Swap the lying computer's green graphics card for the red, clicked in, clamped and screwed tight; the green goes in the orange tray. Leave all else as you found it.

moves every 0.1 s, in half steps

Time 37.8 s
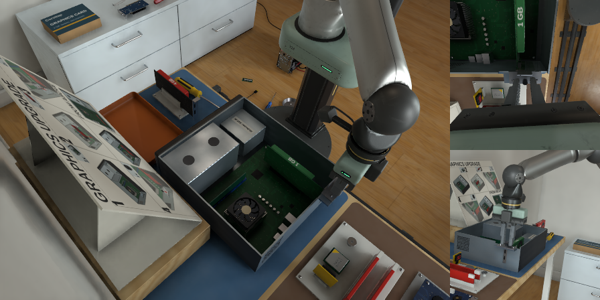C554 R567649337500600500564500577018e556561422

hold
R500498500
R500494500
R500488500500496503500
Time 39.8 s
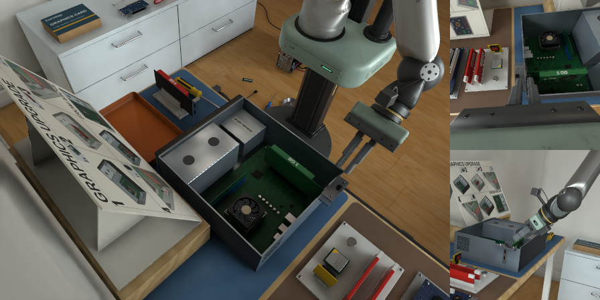C554 R567643344450571450429500570009e574542437

R500500500
hold
R500502500
R498504499
R495508496
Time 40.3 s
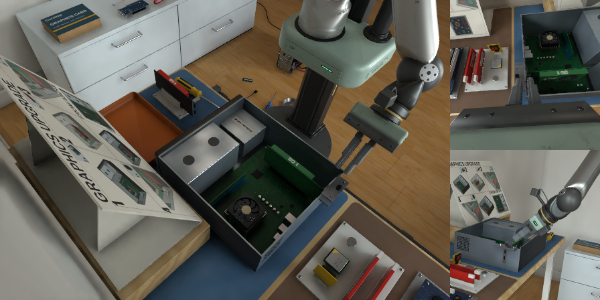C554 R567644344450571450429500571009e574542437

R495514493
R495518493
R495518493
R494514495
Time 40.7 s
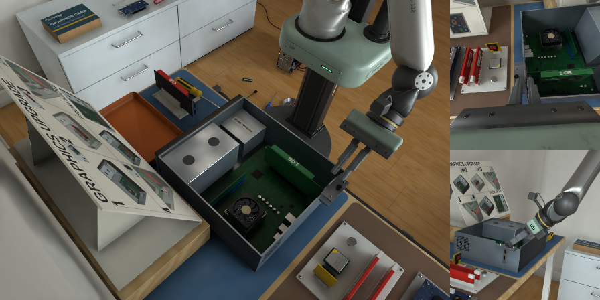C554 R566647343450571450429500571009e573544435

R495510496
R498506499
hold
R500500500
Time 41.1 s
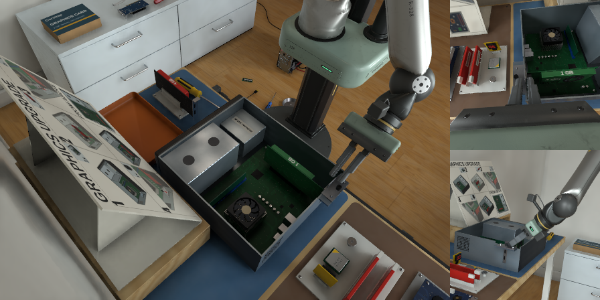C554 R566649342450571450429500571009e573545434

R498498499500500500491
R498500499
hold
hold
R500498500
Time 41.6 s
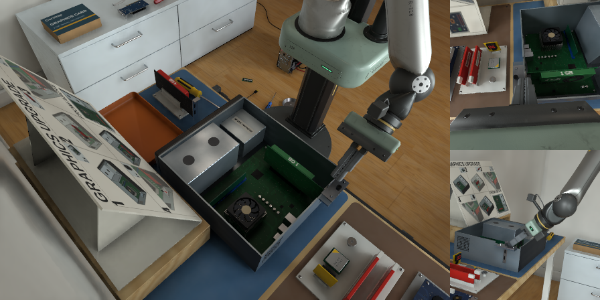C554 R565649342450571450429500571001e573545434

R500494500
R500486500
R497480500
R489474504500504500500
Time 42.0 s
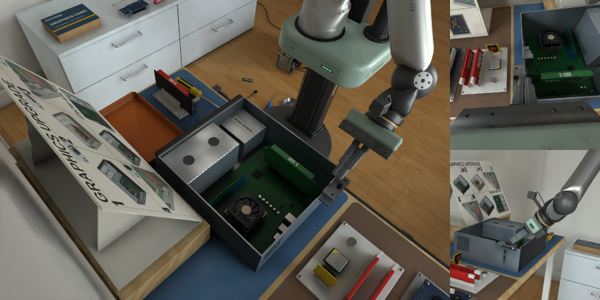C554 R565646342450571450429500571001e573544435

R475472511500506500500
R451476522500510500500
R426484533500514500500
R406492542500518500500
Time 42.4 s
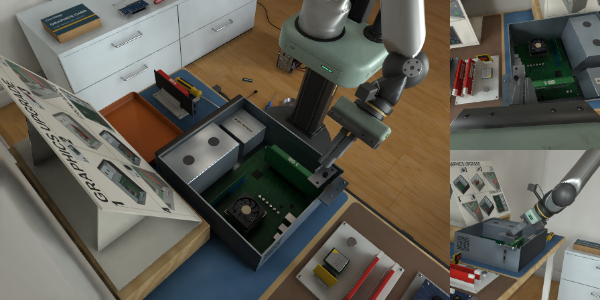C554 R555641346446571454435500576001e571540440

R394498547500522500500
R387498549500524500500
R386500551500524500500
R386500551500522500500
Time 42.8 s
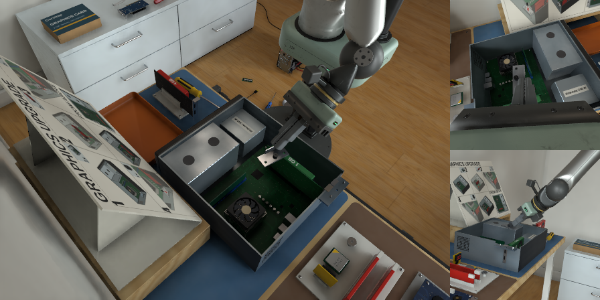C554 R530640357439571464449500586001e566538445

R388500551502522501500
R399504547502522501500
R414508538500518500500
R439516527500512500500
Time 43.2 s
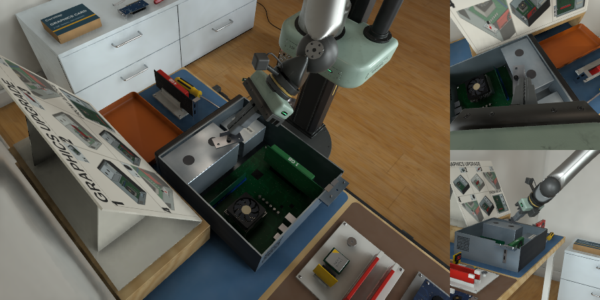C554 R510641366435571473462500592001e560539448

R462522518500508500500
R484526507
R495524503
R500520500e491510492
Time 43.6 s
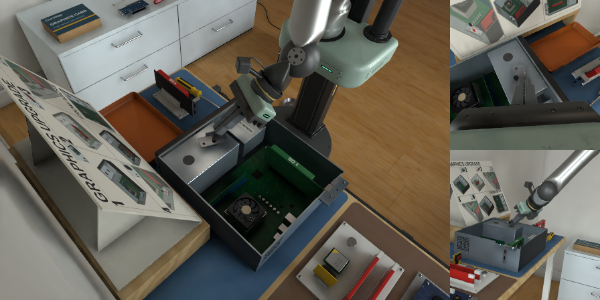C554 R503646369434571476466500594001e557541445

R501514498e491508495
R500506500
R500502500
R500502500
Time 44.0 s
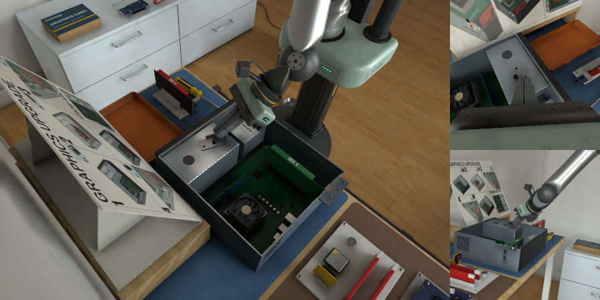C554 R503648369434571476466500594001e556542444

hold
hold
R500502500500500500510
R500502500500500500509
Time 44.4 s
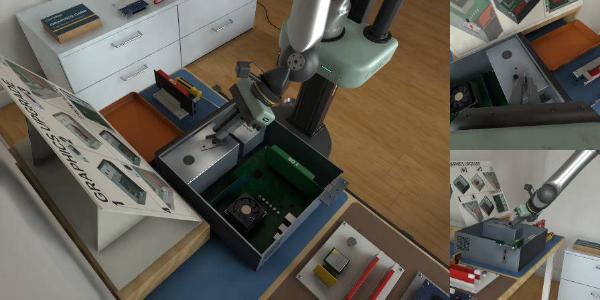C554 R503649369433571476466500594010e556542444

hold
hold
R502496501
R504494501
R509488502
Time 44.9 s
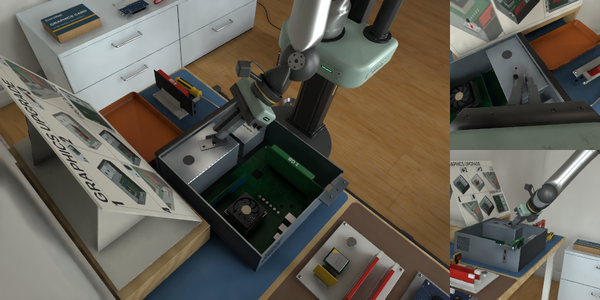C554 R503648369433571476466500594010e556542445

R513482503498502499500
R523478501498508493500
R535482495497518487500
R547488487495532478500
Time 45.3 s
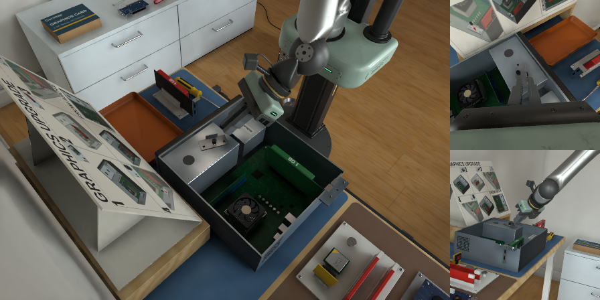C554 R508644369435574479473503596010e558540447

R563496480492546465500
R575502471492556457500
R582504467490562453500
R585504463488564451532
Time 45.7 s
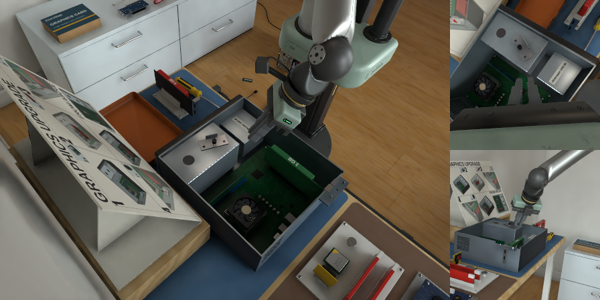C554 R524644364456590496515512598010e557543442

R585504463488562451500
R579502464488560454500
R572502466490554458500
R556502473494544466500
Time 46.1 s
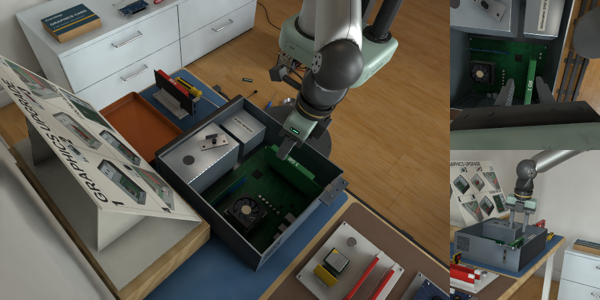C554 R542644356488599501559506580042e553548437

R537500481495530478500
R519500490497516487500
hold
hold
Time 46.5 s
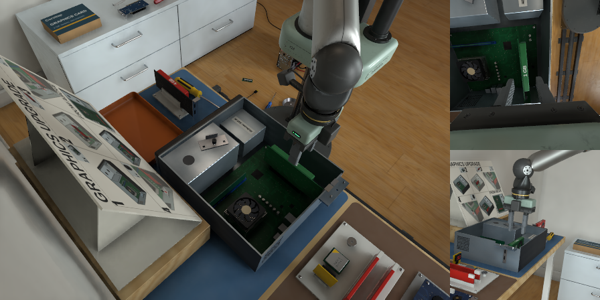C554 R547644353500600500571500570042e552550436

R500500500
hold
R500504500
R497510503
R496522505498500499500
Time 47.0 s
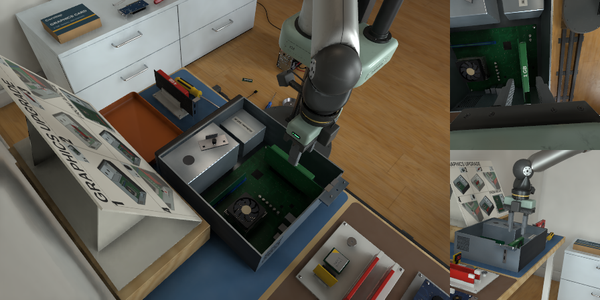C554 R547645353500600500571500571042e551550436

R495532506
R495540506
R496546505
R497544503
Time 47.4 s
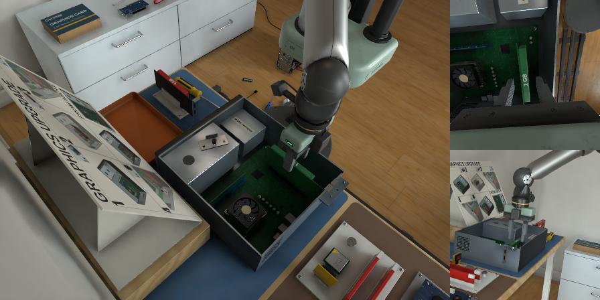C554 R546652355500600500571500571042e550552435

R500540500
R500530500
R500520500
R500512500
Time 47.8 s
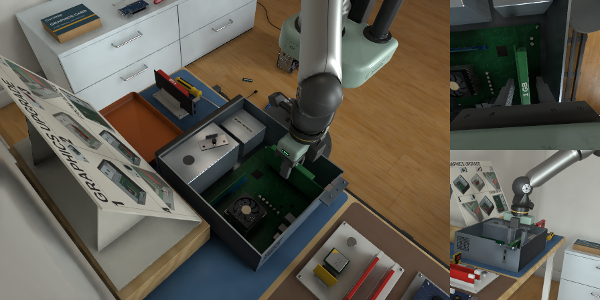C554 R546660355500600500571500571042e549555432

hold
hold
R500498500500500500460
R500500500500500500460
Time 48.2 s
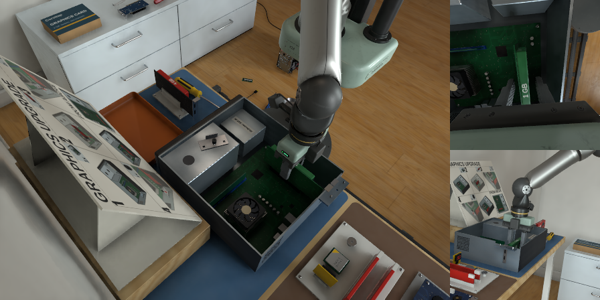C554 R546661355500600500571500571024e549555432

R500500500500500500475
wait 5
R500498500
R500496500
R502492501
R502484501
R502476501
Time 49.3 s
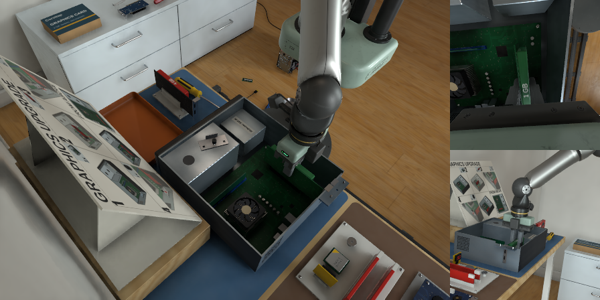C554 R546661355500600500571500571015e549555432

R499464502
R496460502
R495444503
R494428508
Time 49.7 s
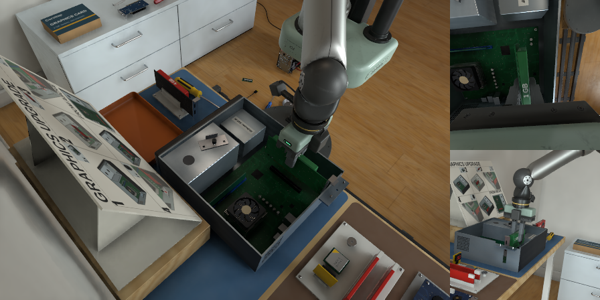C554 R545651355500600500571500571015e550551436

R485424509499500502500
R467434515496500505500
R447448521494500508500
R419468529488500511500
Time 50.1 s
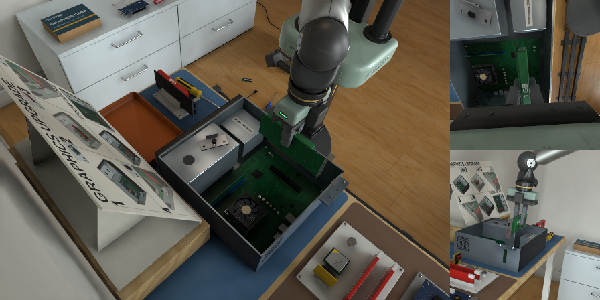C554 R538637358497600497571504571015e551544444

R400484534486500514500e483478548
R387492536484500516500e479482547
R383496538483500517500
R382498540482500519500
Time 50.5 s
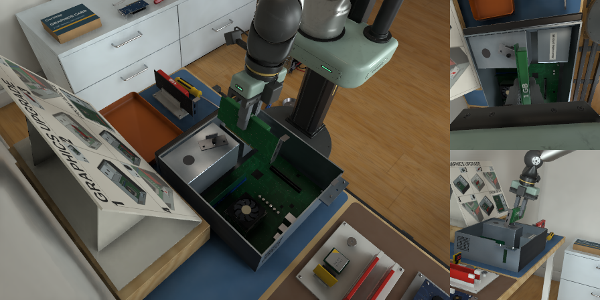C554 R517635365487598486570518569015e547540454

R382498540482498519500
R382496540483498517500
R384496540483500517500
R384496540483500517500
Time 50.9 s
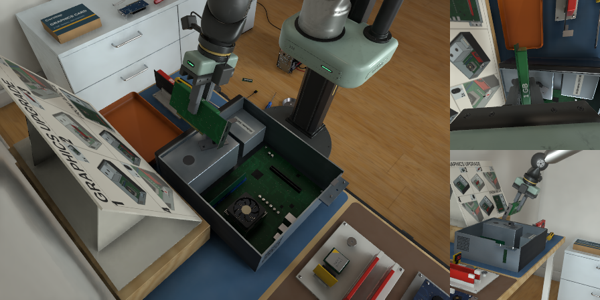C554 R488634374473592472565539566015e542539462

R384496540483500517500
R384496540483500517500
R387498539483500517500
R395504536484500516500
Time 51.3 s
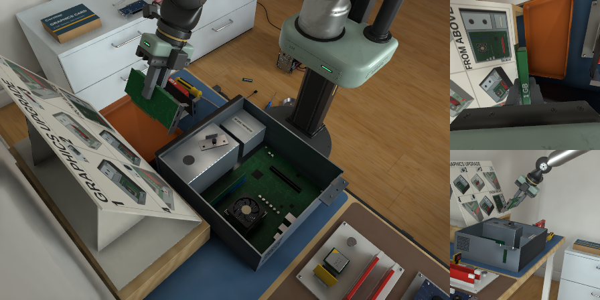C554 R466634382464585462559553561015e534542469

R409510531486500514500
R435520522490500512500
R459526513494500508500
R482524503
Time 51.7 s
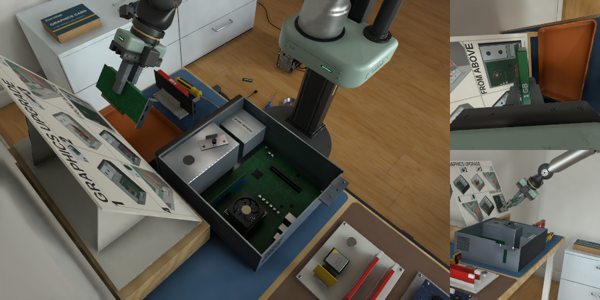C554 R447638388456577454553564555015e526546472

R495520503
hold
R501502498
hold
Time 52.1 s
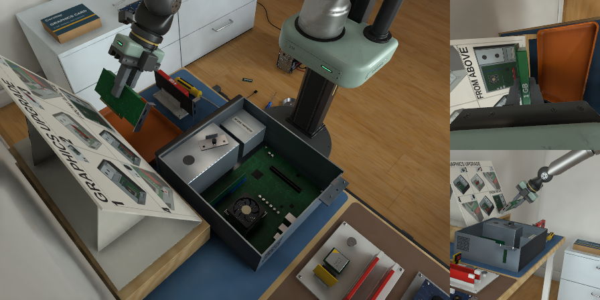C554 R446641388455577454553564555015e525548471

hold
R502506501
R500514500
R500528500
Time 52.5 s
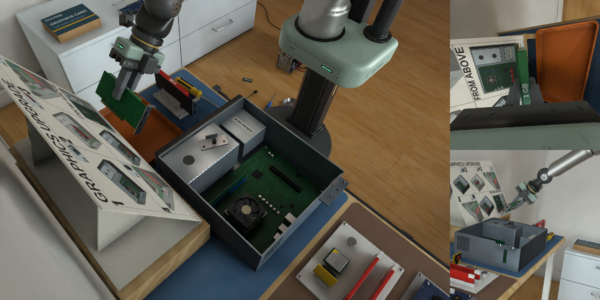C554 R446642388456577454553564555015e525548471

R500542500
R500552500
R502556501
R502552501
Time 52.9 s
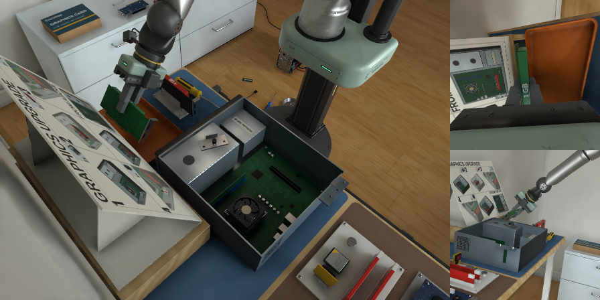C554 R447655388456577454553564555015e522552466

R500546500499500502500
R500538500
R502530501
R502522501
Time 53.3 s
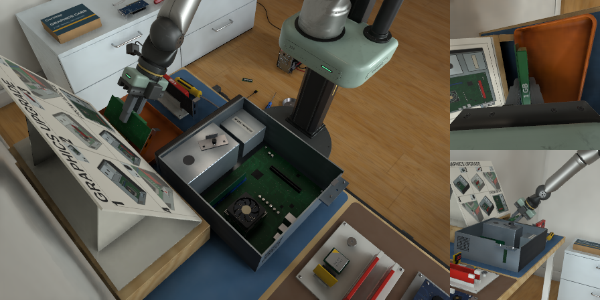C554 R447663388455576453553565555015e520556462

R500514500
R500508500
R500506500500500500510
R502504501501500498504
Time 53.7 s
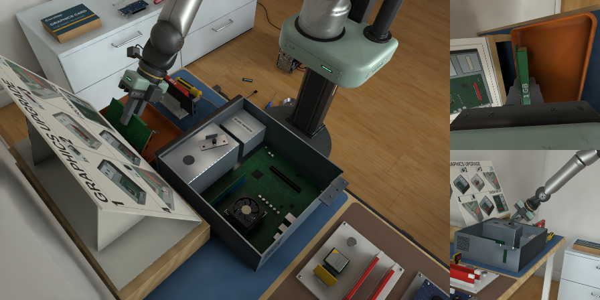C554 R447664388455576453553565555026e520557461

R502504501503500500512
R502500501
R503500503500500500513
R503498505
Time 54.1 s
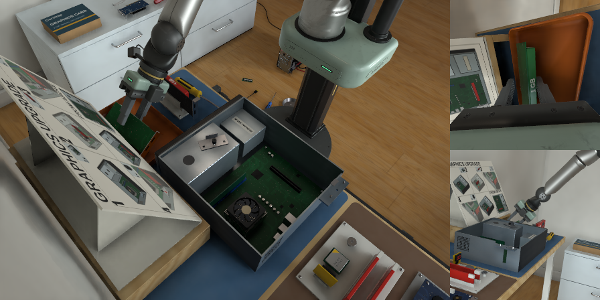C554 R447665388455577454553564555041e520557461

R503498505500500500516
R503496503
R503494503500500500518
R505490504
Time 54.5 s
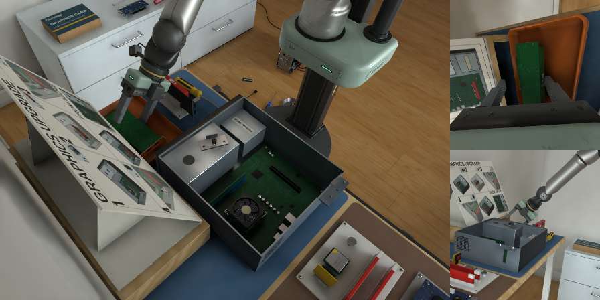C554 R448664389456577454553564555075e520556461

R503490505500500500515
R502494501
R500498500
hold
hold
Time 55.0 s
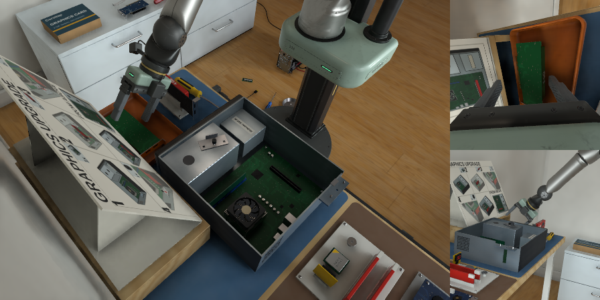C554 R448662390456577454553564555090e521555462

R503496503
R505490504
R508478509501500498500
R513468513504500495500
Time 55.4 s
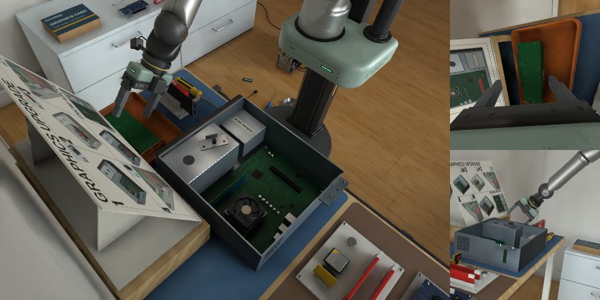C554 R450659391456577454554563556090e522553464

R520454519512500489500
R525448526521500481500
R536448535527502473500
R548458545532502467460
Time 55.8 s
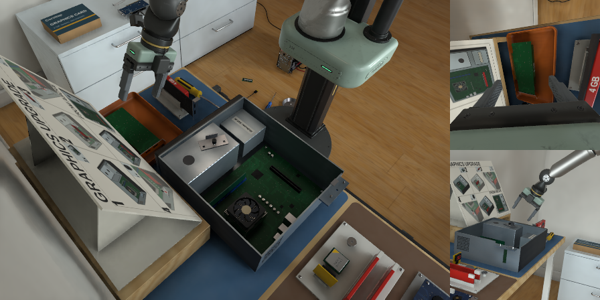C554 R456648398469590469563544564090e524548473

R561472555535500464460
R567486560535500464460
R565496556531502469487
R557500550526502472500
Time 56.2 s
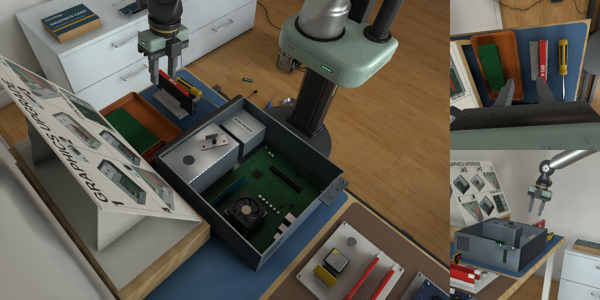C554 R470646410492599492570512570042e527545476

R540502536519500480500
R525502523513500487500
R512500510
R505500504
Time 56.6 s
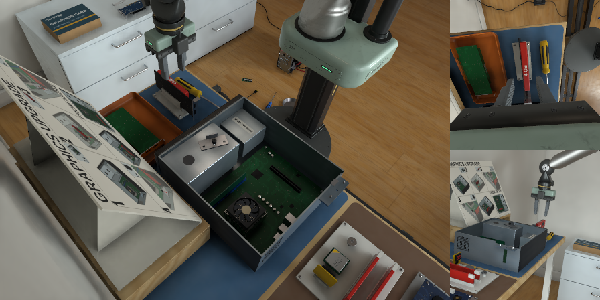C554 R475646415499600500571501570042e527545476

hold
hold
R497506503
R496516505
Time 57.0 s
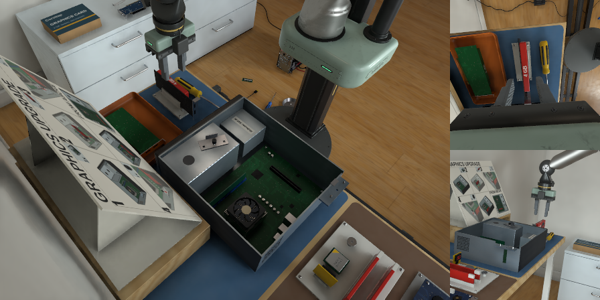C554 R474647415500600500571501570042e527545476

R495528506
R495538506
R493544505
R495544503
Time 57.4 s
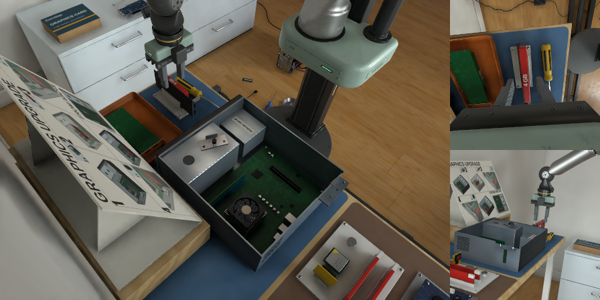C554 R473655416500600500571500570042e524548475

R499542502
R500536500
R500526500
R500516500
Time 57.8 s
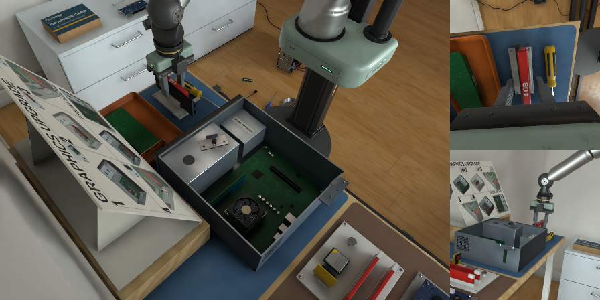C554 R473662416500600500571500570042e521551473

R500506500
hold
R500500500500500500460
R500500500500500500460
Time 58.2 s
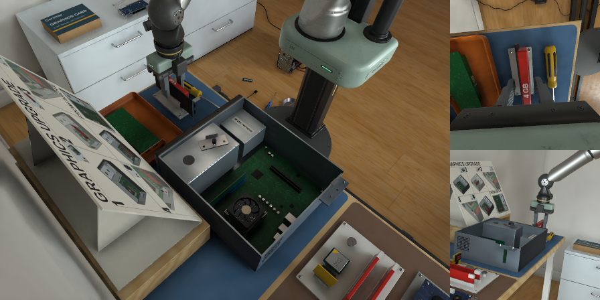C554 R473663416500600500571500570022e520551473

R500500500500500500462
hold
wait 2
R500496500
R500492500
